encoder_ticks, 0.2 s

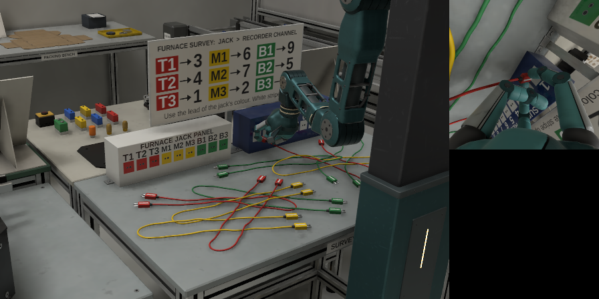R joints 12 1 107 1 -104 -13, 481 -61 58, 69 1 -72, 72 1 69, 25, tips 0 30 107, 14 8 150, -14 8 150. Torso joints 783. Base. Camera -836 1017 730, 76 -53 -39, -57 -82 3
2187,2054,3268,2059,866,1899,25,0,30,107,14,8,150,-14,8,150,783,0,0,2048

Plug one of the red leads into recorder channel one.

2181,2076,3240,2058,872,1905,10,0,29,107,0,0,142,0,0,142,783,0,0,2048
